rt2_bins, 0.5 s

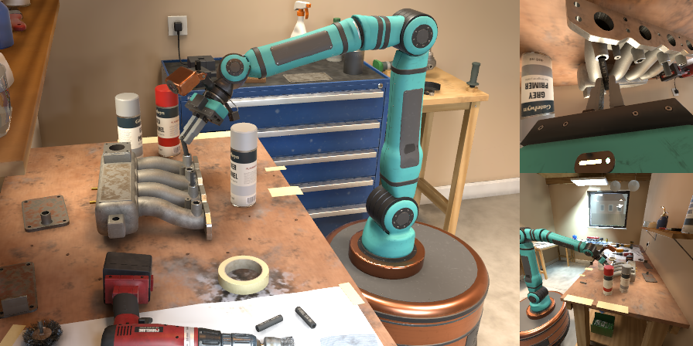R 749 176 1004, 61 41 -67, -56 83 -1, 11. Base. Camera 819 1645 1614, -16 -88 -44, -99 17 2

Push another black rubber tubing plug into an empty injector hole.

0 128 127 130 129 127 128 254 128 128 128
